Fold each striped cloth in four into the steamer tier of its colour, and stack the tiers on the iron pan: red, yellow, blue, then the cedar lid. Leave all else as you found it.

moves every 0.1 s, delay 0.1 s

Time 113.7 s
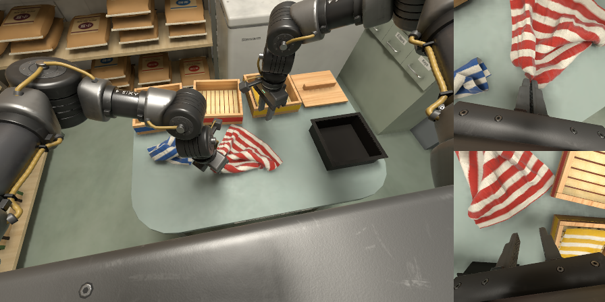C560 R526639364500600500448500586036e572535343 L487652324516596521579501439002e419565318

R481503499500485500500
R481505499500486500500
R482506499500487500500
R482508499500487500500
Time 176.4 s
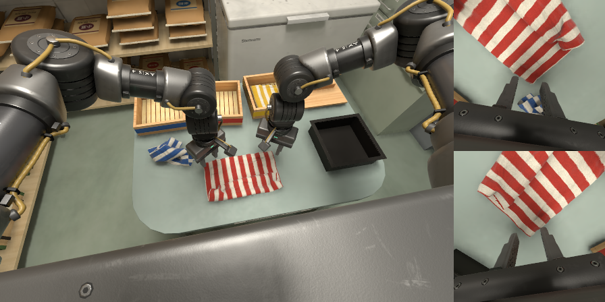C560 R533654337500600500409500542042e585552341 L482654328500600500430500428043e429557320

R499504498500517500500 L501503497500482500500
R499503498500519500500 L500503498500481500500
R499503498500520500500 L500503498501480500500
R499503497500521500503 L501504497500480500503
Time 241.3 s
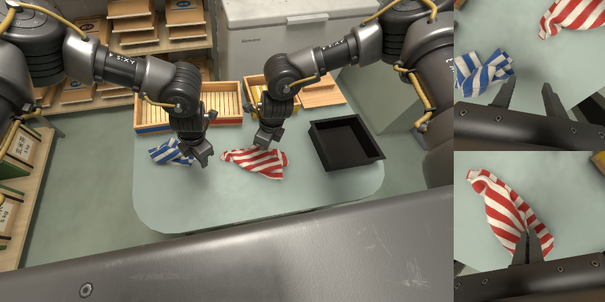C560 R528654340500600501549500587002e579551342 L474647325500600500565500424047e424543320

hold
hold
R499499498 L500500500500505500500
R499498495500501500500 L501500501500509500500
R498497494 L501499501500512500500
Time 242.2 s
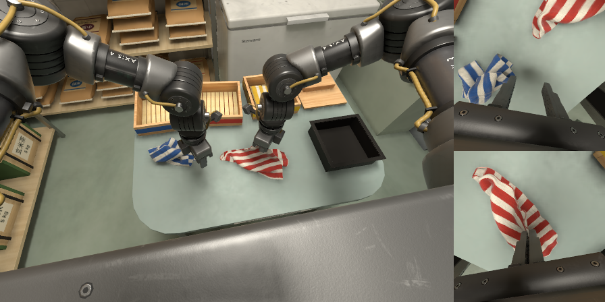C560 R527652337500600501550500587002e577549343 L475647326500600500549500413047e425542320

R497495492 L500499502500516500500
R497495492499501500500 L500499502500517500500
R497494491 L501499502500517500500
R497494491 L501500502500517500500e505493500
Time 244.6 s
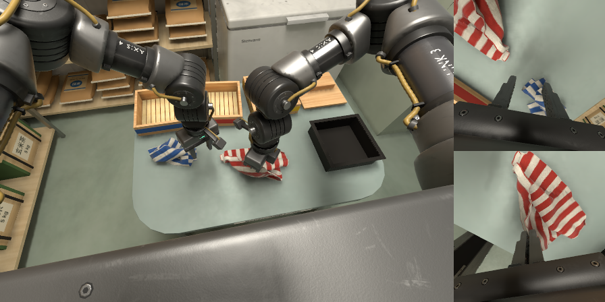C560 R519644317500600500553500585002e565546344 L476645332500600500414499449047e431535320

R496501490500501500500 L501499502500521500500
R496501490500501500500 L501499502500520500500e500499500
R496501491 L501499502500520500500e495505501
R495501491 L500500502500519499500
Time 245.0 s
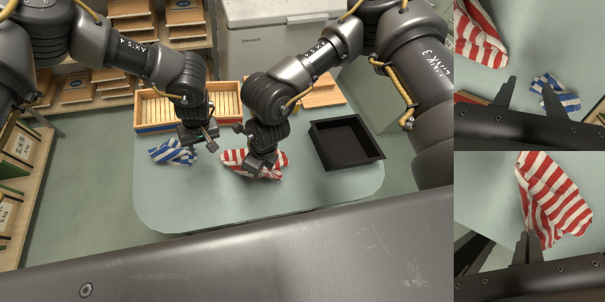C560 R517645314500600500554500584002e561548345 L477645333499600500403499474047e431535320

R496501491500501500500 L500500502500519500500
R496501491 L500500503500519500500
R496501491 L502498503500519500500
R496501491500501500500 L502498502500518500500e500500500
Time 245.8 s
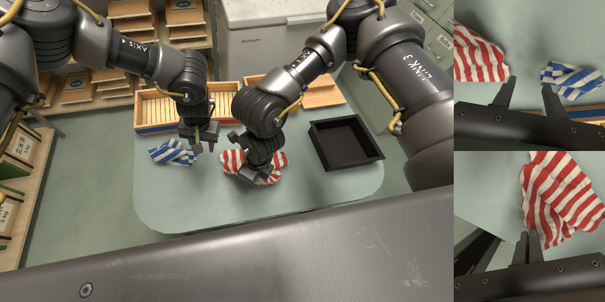C560 R514646307500600500555500583002e554550344 L477645335500600500402500522047e433535320

R497501492500501500500 L501499501500515500500e499501500
R497501493 L500499502500514500500
R497501494 L500500502500513500500e493508501
R496501494 L500500502500513500500
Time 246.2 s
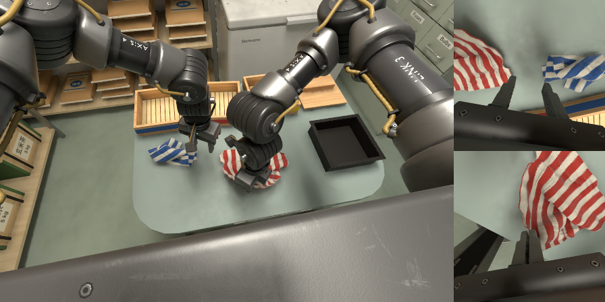C560 R513646304500600500556500583002e550551344 L477644335500600500408500540047e432536320

R497501494500501500500e490498499 L501500501500512500500
R498501494e492500499 L500499501501511500500
R498500495e494499500 L501499501500509500500
L500499501500506500500
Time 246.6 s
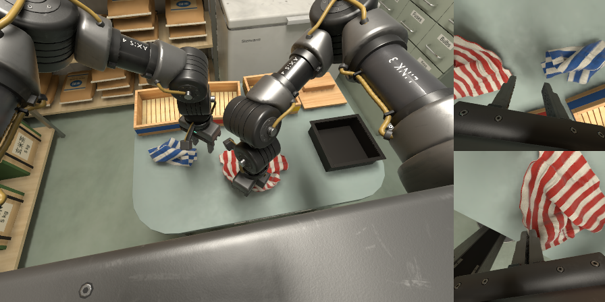C560 R512647302500600500557500582002e547551343 L478644336500600500416500554047e432536320

hold
R500501500
hold
hold
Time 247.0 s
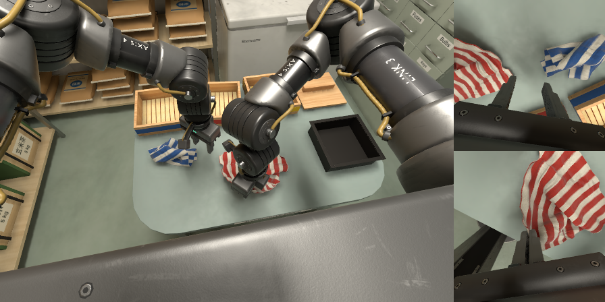C560 R512647302500600500557500582002e547551343 L477645336500600500418500557047e432536320

hold
L506505500
L512510501500500499500
L518515502e513520501
L520516504499499499500e511524502
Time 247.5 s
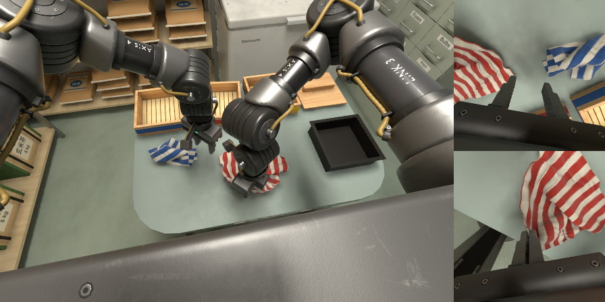C560 R512647302500600500557500582002e547551344 L480647336500600500418500557047e435539320

L521518504e516526501
L520518504499500499500e514527498
L517517503500500499500e512526499
L513517502
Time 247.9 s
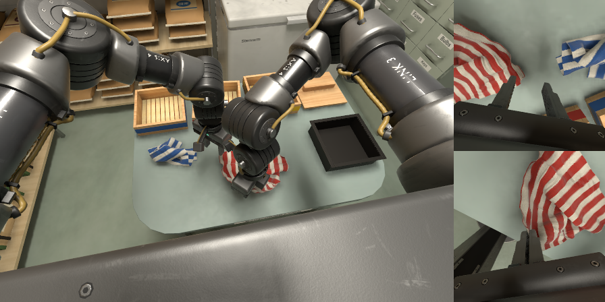C560 R512647302500600500557500582002e547551343 L488653338501600499418502557047e440549320

L509516501
L505515501
L504514500
L502514501e502516498
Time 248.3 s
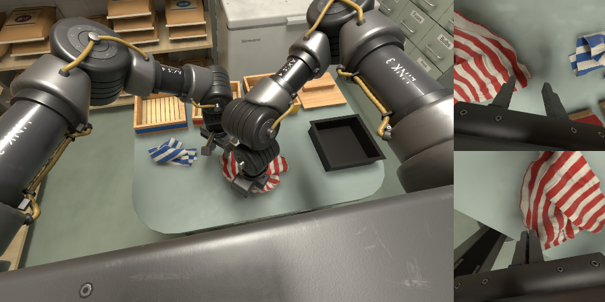C560 R512647302500600500557500582002e547551343 L491659338502600499417502556047e444555319

L502513500e501517498
L501513500e501517498
L502511500e503511498
L502509500e502509498
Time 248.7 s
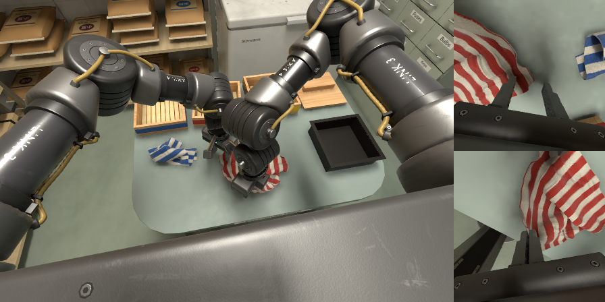C560 R512647302500600500557500582002e547551343 L492664338502600499417502556047e444561319

L501505500
hold
L500500500
hold
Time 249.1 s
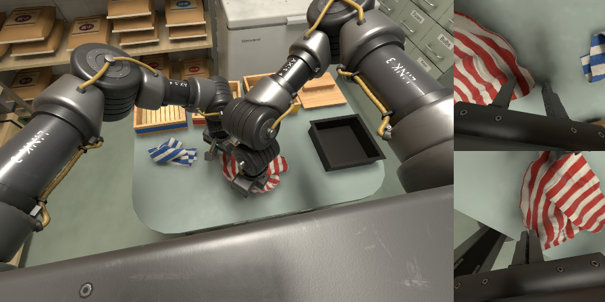C560 R512647302500600500557500582002e547551343 L492666338502600499417502556047e445562318

hold
L500500500
L500501500
L500502500
L500503499
L500503499
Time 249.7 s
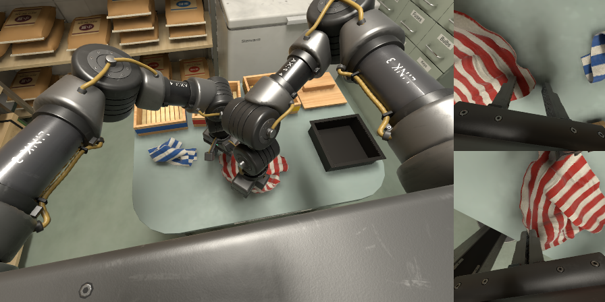C560 R512647302500600500557500582002e547551343 L492667338502600499417502556047e445562318

L500503500
L500502500
L500502500
L501502499500500500492
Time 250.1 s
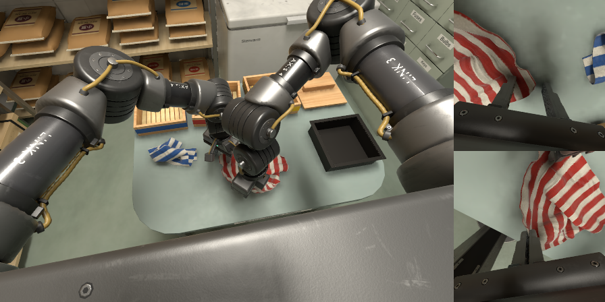C560 R512647302500600500557500582002e547551343 L492668338502600499417502556047e445563318

L502501499
L503501498500500500485
L503501498
L503501498500500500490
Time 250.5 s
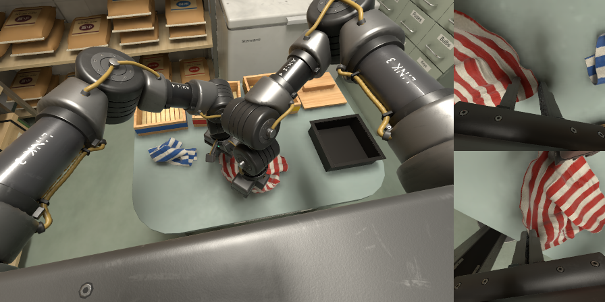C560 R512647302500600500557500582002e547551344 L493668338502600499417502556032e446563318

L503501497500500500490
L503502497500500500494
L503502497
L503502498500500500494
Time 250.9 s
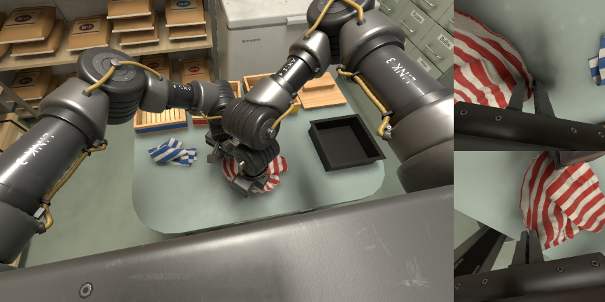C560 R512647302500600500557500582002e547551344 L494668337502600499417502556017e446564318

L503502497
L503502498500500500496
L503502497
L503502497500500500495
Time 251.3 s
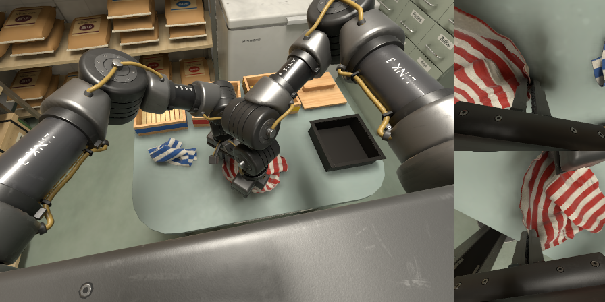C560 R512647302500600500557500582002e547551344 L496668336502600499417503556009e447564318

L504502497500500500495
hold
hold
hold
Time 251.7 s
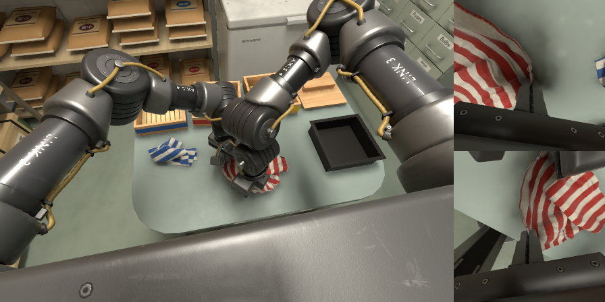C560 R512647302500600500557500582002e547551344 L496668336502600499417503556003e448564318

hold
L500501499501500502500
L501500499e505504499
L501499499501501502500e503505499
L500497500e499505500
R500499500 L499496501500499501500
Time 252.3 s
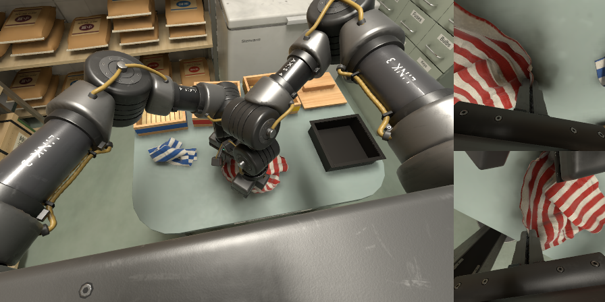C560 R512647302500600500557500582002e546551343 L497667335500600500418500557003e448565317

L499494501500498500500
R501498501 L499493501500496500500
R503498502 L498492501500495500500
R503497502500499500500 L498492502500493500500
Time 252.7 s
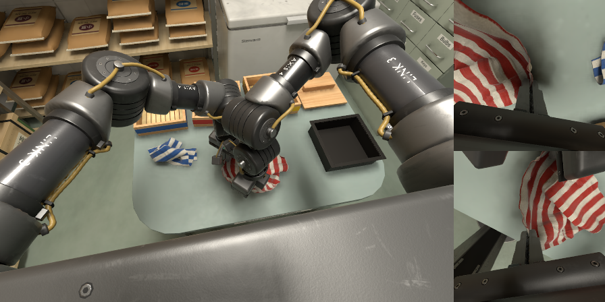C560 R512646302500600500557500582002e547550344 L496665336500600500416500554003e448564318

R504496503 L498491503500491500500
R504495503 L498490503500489500500
R505494504 L497490503500487500500
R505494504 L497489503500486500500
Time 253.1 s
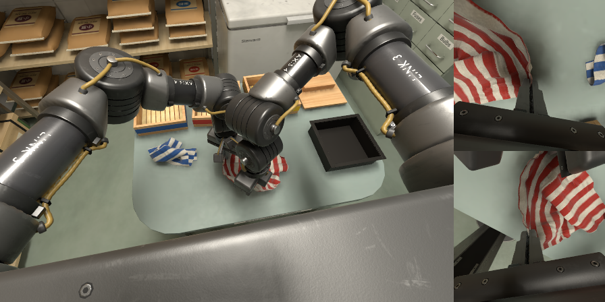C560 R513645303500600500556500583002e550548344 L496662337500600500410500543003e446563318

R506494505 L497488504500485500500
R506493506500499500500 L497487505500484500500
R507493507 L496487505500483500500
R507492507 L495487505500482501500e495492501
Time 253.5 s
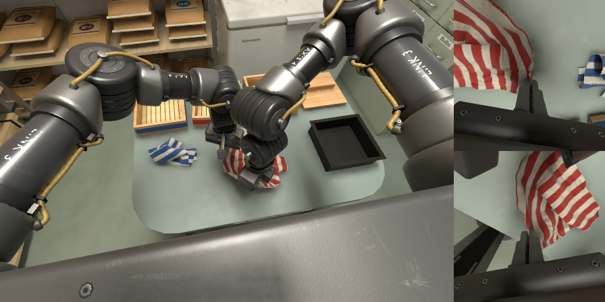C560 R516642305500600500555500583002e554546344 L494657338500600500403500524003e443561319

R507492507 L495487504500482500500e497491503
R507491507 L496487504500481500500
R507492508500499500500 L495487504500480500500
R507492509 L496486504500480500500
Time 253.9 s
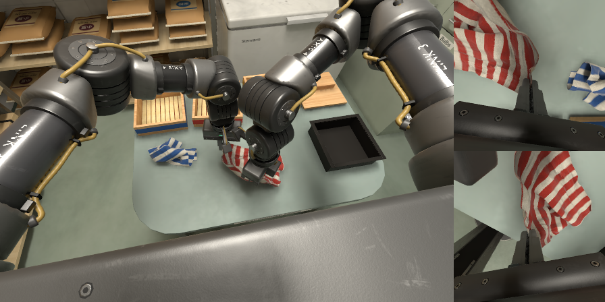C560 R518639308500600500555500583002e559542344 L493652340500600500400500500003e441558319

R507492509 L495486504500480500500e495490502
R507491510 L495486504500480500500e496485502
R507491509 L495486504500480500500e497483502
R507491510500499499500 L495486503500480500500e495486501
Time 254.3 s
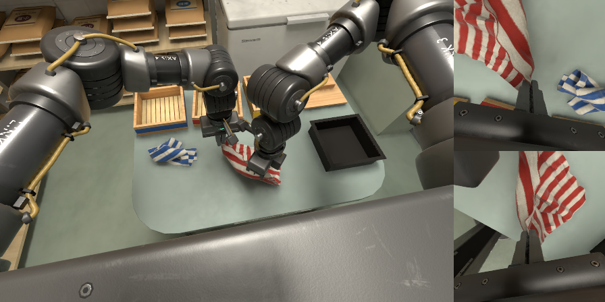C560 R521636311500600500554500584002e563540344 L491648341500600500403500477003e440555320

R507491510 L495487503500480500500e497487502
R506491511 L495487503500481500500e497487502
R505491510 L496487503500482500500e498487502
R505492510 L496488502500482500500e497486501
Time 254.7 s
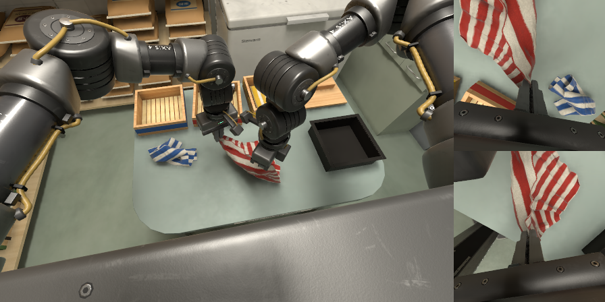C560 R524633315501600500554500584002e570535343 L489642343500600500413500450003e438548320

R505493510 L496488502500483500500e497486501
R504493510 L495488502500483500500e496488500
R503492511 L496488502500484500500
R503492511 L496489502500483500500e496492500
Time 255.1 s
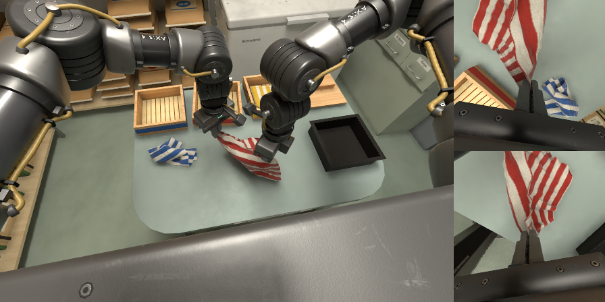C560 R525631319500600500554500584002e574533343 L487638344500600500427500432003e436545320

R504492512 L496489502500482500500e499488499
R504492512 L496488503500482500500
R504491513 L497487503500482500500
R503491514 L496488503500481500500e498490499
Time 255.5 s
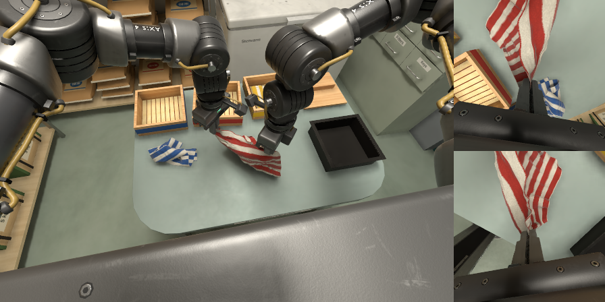C560 R527627324501600500554500584002e578530341 L486634345500600500444500417003e435541320

R502490514 L495488503500481500500e498486499
R502491515 L495487503500481500500e497487499
R502490515 L496486503500480500500e496490499
R503491516 L496488503499480500500e497491499
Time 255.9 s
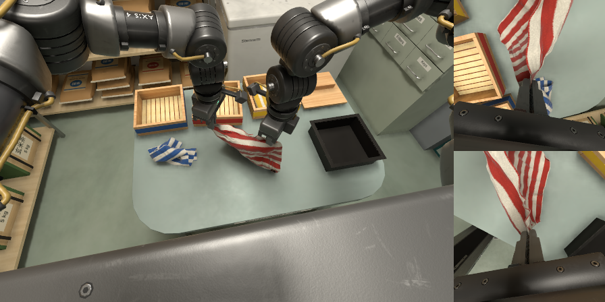C560 R527624329501600500554500584002e581528340 L485629346500600500467500406003e434536320

R502490516 L496488503499480500500e498489499
R502490517 L497486504500480500500e499489499
R502491516500501500500 L497488502500480500500e497492499
R502490516 L497488502500480500500e498489498
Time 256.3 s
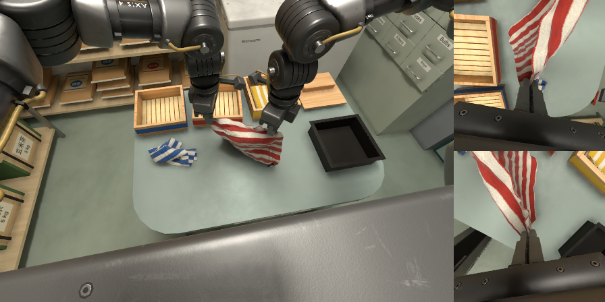C560 R528621335500600499554500584002e582526339 L483625347500600500489500401003e434533320

R501490516 L497487503500480500500e499488498
R501491516 L497487503500480500500e499489498
R501490517 L498488503500480500500e499493499
R500490517 L497488503500481500500e499490498
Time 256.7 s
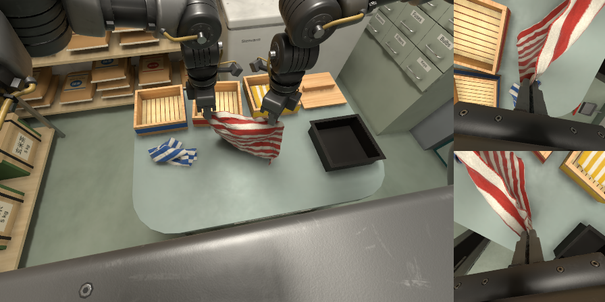C560 R529616342500600499554500584002e584522338 L482619348500600500519500402003e433528319

R500491516 L497489503500482500500e500489498
R500492515 L497489502500482500500e501490498
R500491515 L498489502500482500500e498492498
R500491515 L499489502500483500500
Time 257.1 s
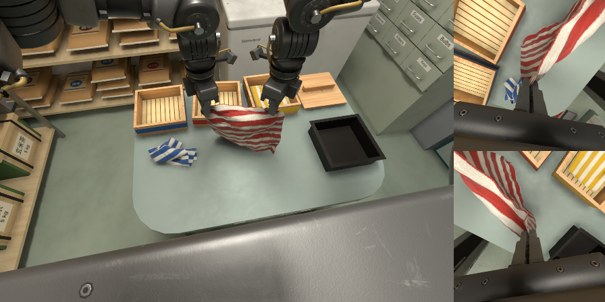C560 R529613348500600499554500584002e584521338 L481615349500600500542500409003e433525318

R499492514501501500500 L499490502500484500500e500492498
R499492514 L499491503500484500500e502491498
R499493513 L498491502500485500500e501491498
R500493512500500500500 L499491502500486500500e500493498
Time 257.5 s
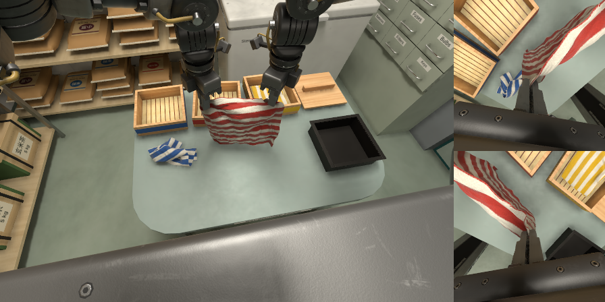C560 R529610353500600500555500584002e583519337 L481611350500600500561500421003e433522317

R499494511 L499492502500487500500
R499494510 L500493502500488500500
R499494510 L500493501500489500500e501494498
R499495508 L499494501500491500500e502492498
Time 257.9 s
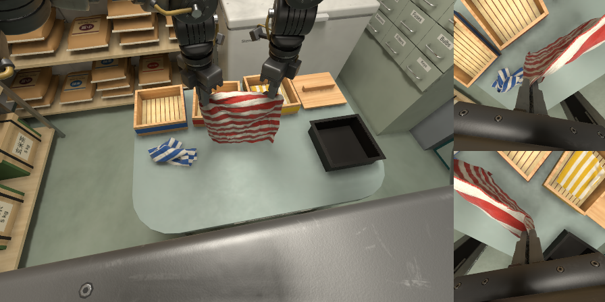C560 R528607358500600500555500584002e582518337 L481608351500600500573500432003e433520317

R499495507 L499494501500492500500e503492498
R499496506 L500496500500493500500e501496499
R500497505 L500497500500494500500e501497499
L500498500
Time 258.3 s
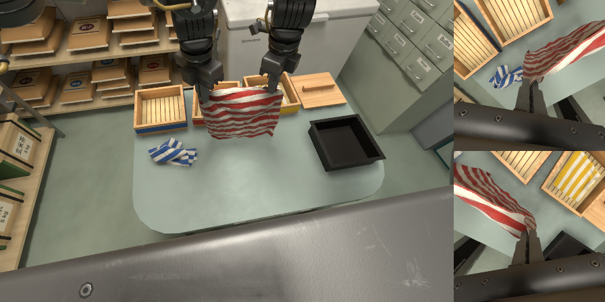C560 R528606360500600500555500584002e581517337 L480607351500600500580500440003e433518316

R500499501 L500499500500498500500
hold
hold
hold
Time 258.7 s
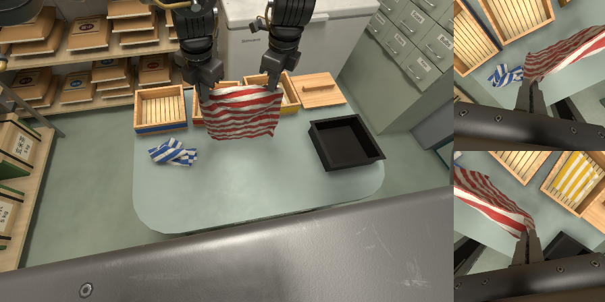C560 R528606361500600500555500584002e581517337 L481606351500600500582500442003e433517316

hold
hold
hold
hold
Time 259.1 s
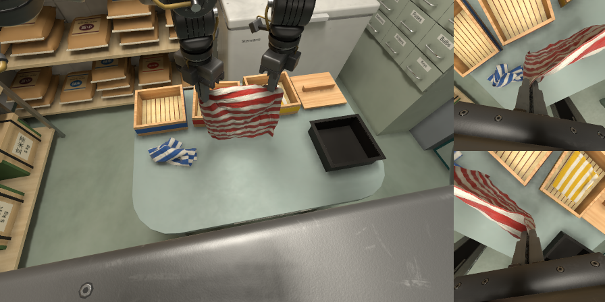C560 R528606361500600500555500584002e581517337 L481606351500600500581500442003e433518316

hold
hold
R499502503 L499501503
R499504506 L498503506
R498506509500501500500 L497505510
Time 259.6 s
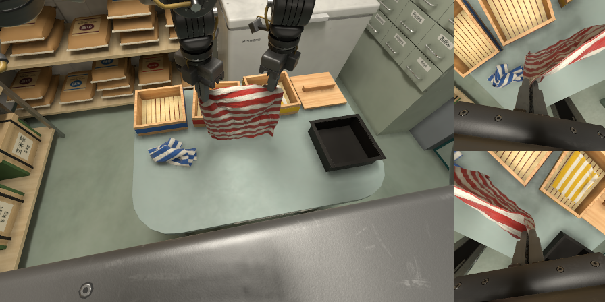C560 R528606362500600500555500584002e580517338 L480607352500600500582500442003e434518317

R498507511 L497506512501500500500
R497508512 L497506512
R498508511 L497507511
R498508508 L498507509
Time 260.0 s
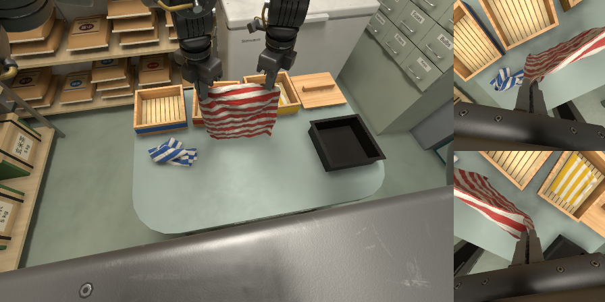C560 R527609365500600500555500583002e579519339 L479609356500600500581500442003e435520317

R499508505 L499508506
R500508501 L500507502
R501507498 L500507498
R501507495e502501500 L501507495
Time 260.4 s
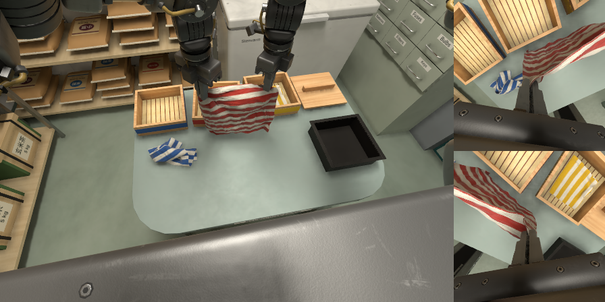C560 R527612367500600500555500583002e577521339 L479612358500600500581500442003e436522317

R501507492 L501508492
R501508490 L501508490
R502508488 L501508489
R502508488 L502507488
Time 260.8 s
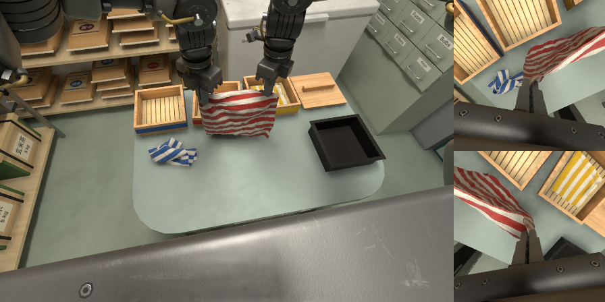C560 R527615364500600500555500583002e578522340 L479615355500600501581500442003e435524318

R503507488 L503508487
R503508488 L503508488
R502508488 L502509487
R502508487 L502508487
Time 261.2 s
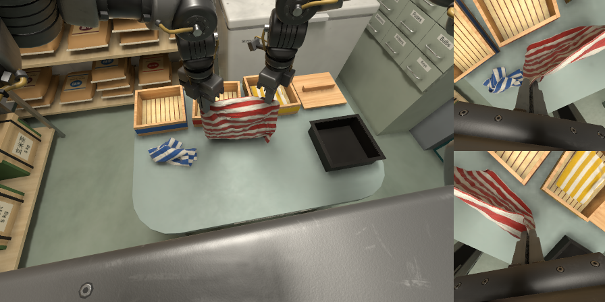C560 R528618359500600500556500583002e581525340 L480618350500600501581500442003e432526319

R502508486 L502508487
R502509486 L502508487
R502509486 L502509486
R503509486 L502509485
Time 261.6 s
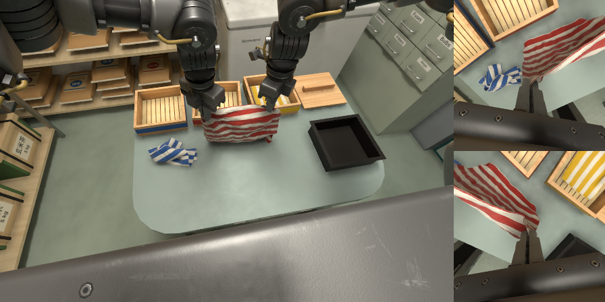C560 R529622354500600500555500583002e582527340 L481621345500600501582500442003e431528319

R503509486 L502509485
R503509485 L502509486
R502509485 L503509486
R502509486e502503500 L503510486e501504501
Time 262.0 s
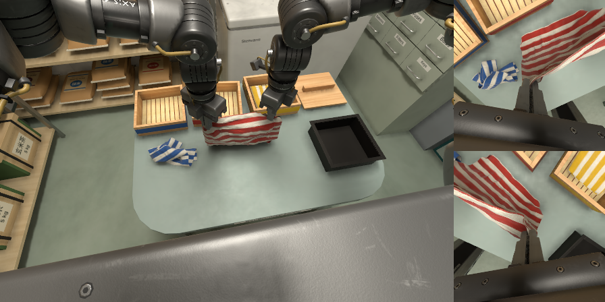C560 R530625349500600500555500583002e584529340 L482625340500600501582500442003e430530319

R503510486499500500500 L503511485499500500500
R503511486 L502511486
R503512485 L503512485
R503513484 L503512485
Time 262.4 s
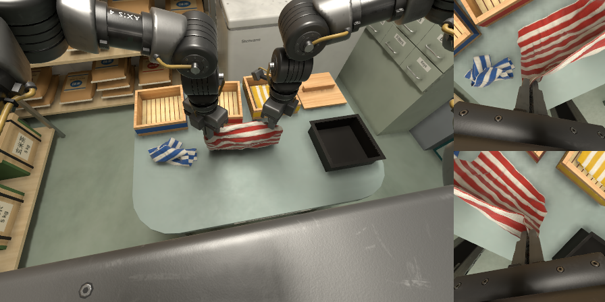C560 R531629343500600499555501583002e585532340 L483629335500600500582500442003e430533320

R503513484 L503513484
R503513483 L503513484
R503514484 L503514484
R503513484 L503514484
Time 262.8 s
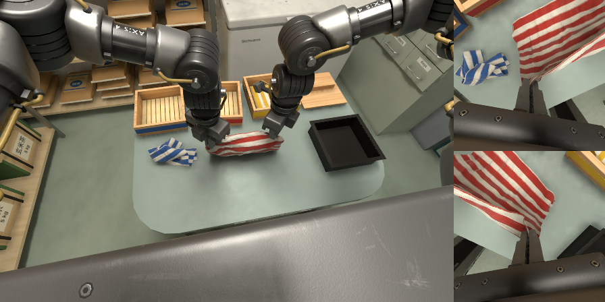C560 R532634337500600499555500583002e585536340 L484634329500600500582500442003e431537320

R502513485 L502514484
R502512486 L502512485
R502512486 L502512486
R503512486 L502511487
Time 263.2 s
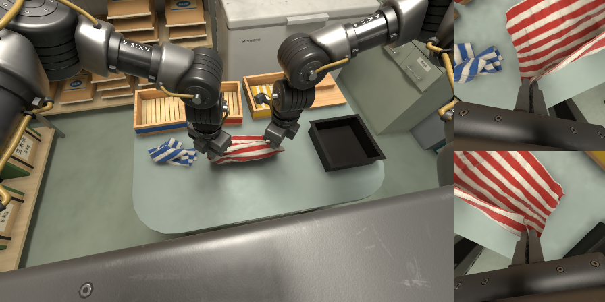C560 R533639332500600499555501583002e585540341 L485639323500600500581500442003e432541320

R502511488 L502511488e505506500
R502509489e498504501 L502509489
R502508491 L501508491
R501506493 L501506492
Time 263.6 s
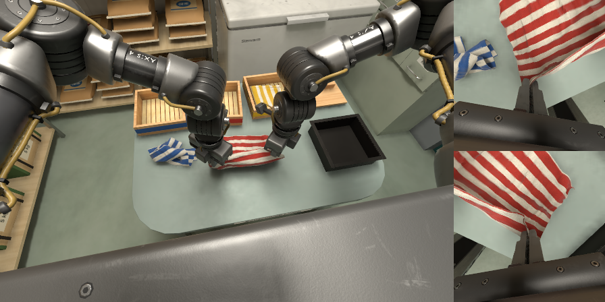C560 R534642328500600499555501583002e585543341 L486642319500600500582500442003e433543320

R501505494 L501506494
L501503497
R501501498
hold
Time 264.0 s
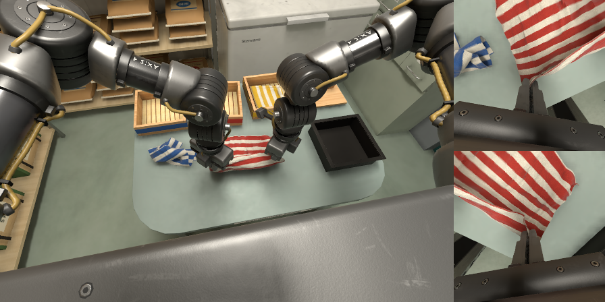C560 R534644326500600499555501583002e584544341 L486644317500600500581500442003e434545321

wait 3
R500501498501500500500 L500501497
R501502495501499500500 L501502495
R502503492 L501503491501501500500
R502504490 L502504490
